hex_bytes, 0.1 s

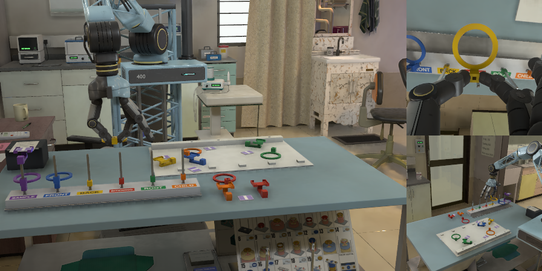R -257 350 1258, 4 100 1, 98 -4 21, 9, tips 0 -17 175, 30 96 176, 0 15 177, -30 100 175. Base. Camera 524, 0 27 96, 100 1 0

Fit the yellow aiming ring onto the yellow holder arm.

7837067F07F57F8819FFF800800800800800800800800800800800800800800800
